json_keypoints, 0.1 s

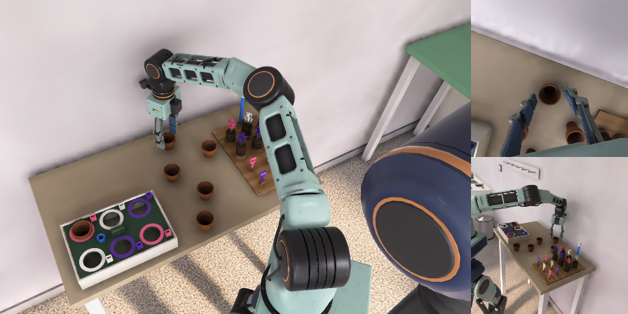R 509 -439 56, 0 -1 -100, -14 -99 1, 65. Base. Camera 117 355 1018, 13 -63 -77, -96 -28 7
{"arm": {"points": [508.1, -437.7, 176.0, 514.5, -396.6, 55.7, 502.7, -480.7, 56.3]}, "base": [0.0, 0.0, 0.000]}

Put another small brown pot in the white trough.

{"arm": {"points": [508.2, -437.7, 176.0, 513.2, -407.0, 55.8, 504.3, -470.3, 56.2]}}
